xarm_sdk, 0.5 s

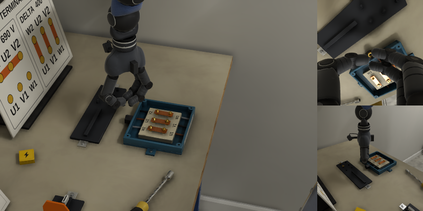R 763 -146 861, 0 0 -100, -22 -97 0, 1, tips 0 -13 158, 15 12 161, -15 9 159. Base. Camera -25 680 1718, 50 -62 -60, -77 -64 2
arm.set_servo_cartesian([763.4, -146.4, 861.1, 179.9, -0.2, -12.9])
arm.set_gripper_position(4)
arm.move_thumb(0.0, -13.0, 158.3)
arm.move_index(15.2, 11.8, 161.4)
arm.move_middle(-15.2, 8.5, 159.1)
base.move(0.0, 0.0, 0.0)

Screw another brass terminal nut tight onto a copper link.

arm.set_servo_cartesian([678.2, -151.8, 855.8, 180.2, 0.4, 49.6])
arm.set_gripper_position(0)
arm.move_thumb(0.0, -10.0, 156.6)
arm.move_index(15.2, 7.3, 158.9)
arm.move_middle(-15.2, 8.3, 159.4)
base.move(-0.1, 0.1, 0.0)
